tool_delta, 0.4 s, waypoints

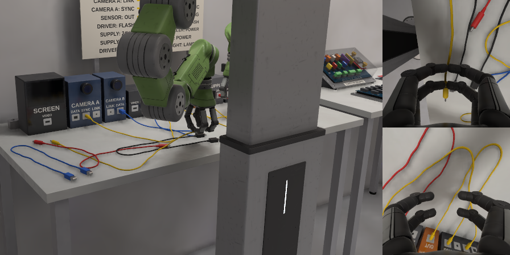R 173 476 1873, -1 100 0, -48 0 -88, 40, tips 18 -28 131, 18 28 130, -18 28 131, -18 -28 131. L 41 498 1515, -1 100 1, -57 -1 82, 0, tips 18 8 132, 18 -4 131, -18 -8 130, -18 8 130. Base. Camera 551, 1 30 95, 100 -2 0

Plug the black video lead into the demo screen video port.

R500500500500500500501t500500500i500500500m500500500r500500500 L491479540501500508500t500488492i500516489m500515491r500486491 B500500500
